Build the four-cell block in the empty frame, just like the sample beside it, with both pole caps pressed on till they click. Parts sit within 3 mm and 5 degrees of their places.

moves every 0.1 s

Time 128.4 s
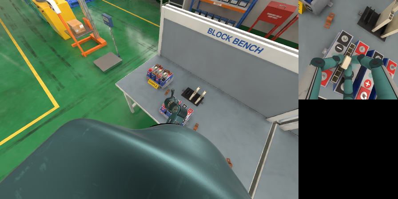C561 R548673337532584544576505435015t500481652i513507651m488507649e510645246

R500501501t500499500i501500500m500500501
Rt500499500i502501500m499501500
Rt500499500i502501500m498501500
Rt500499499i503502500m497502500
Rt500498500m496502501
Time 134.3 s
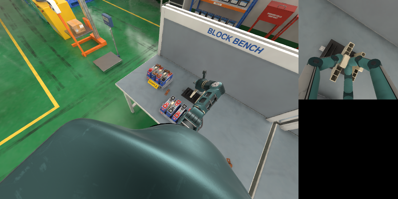C561 R603660368534583545575506434008t500478652i506504647m494504647e550622284

R468473474500500499500
R466472472
R466472472
R467472473499500500500
R466477471499500499500
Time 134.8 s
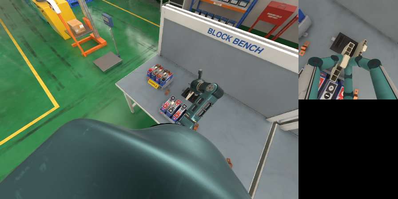C561 R585645353535582545575505434008t500478652i506504647m494504647e539632275

R463484469
R461493467500500500500
R462501466501500501500
R465506465
R470509466499500502500
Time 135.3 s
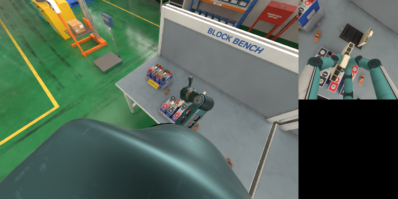C561 R565642335535582546575505434008t500478652i506504647m494504647e526641262

R477510473
R483509483
R491505492500500501500
hold
hold
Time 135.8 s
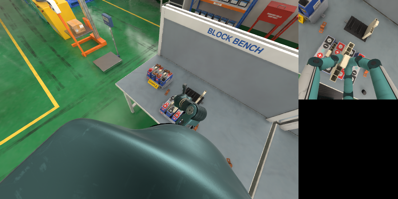C561 R557645327534583545575506434008t500478652i506504647m494504647e518644254

hold
hold
hold
R501507500499499500500
R503514499498499501500
